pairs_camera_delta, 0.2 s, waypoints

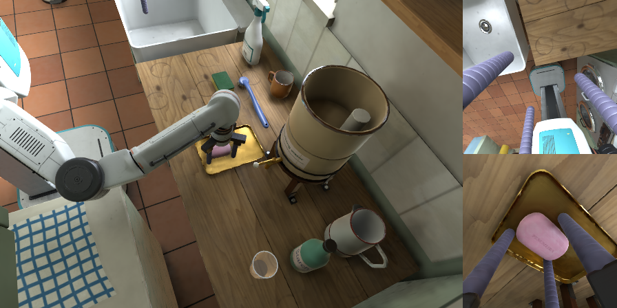R -43 -6 957, -9 48 87, -32 -84 43, 86. L -294 -505 892, -9 48 87, 38 82 -42, 116. Camera 849, 9 -49 -87

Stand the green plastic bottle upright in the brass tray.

R: position x=+1 y=-6 z=-13 rotation rx=-0.1 ry=+0.1 rz=+0.0 | L: position x=+0 y=+0 z=+0 rotation rx=+0.0 ry=+0.1 rz=-0.1
